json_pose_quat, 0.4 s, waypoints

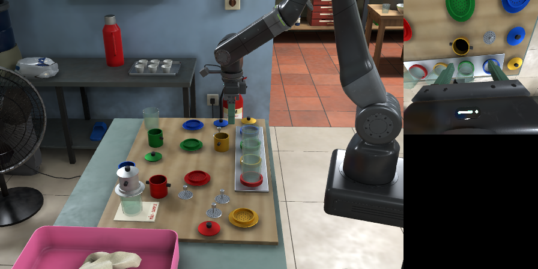R 497 -65 127, 0 0 -100, 26 -97 0, 81. Base. Camera 151 1195 748, 30 -83 -47, -95 -33 -2
{"arm": {"position": [0.497, -0.065, 0.127], "rotation": [0.001, -0.992, -0.129, 0.002], "gripper": 0.081}, "base": [0.000, 0.000, 0.000]}

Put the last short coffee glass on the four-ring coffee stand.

{"arm": {"position": [0.649, -0.082, 0.126], "rotation": [0.001, -0.992, -0.129, 0.001], "gripper": 0.084}}
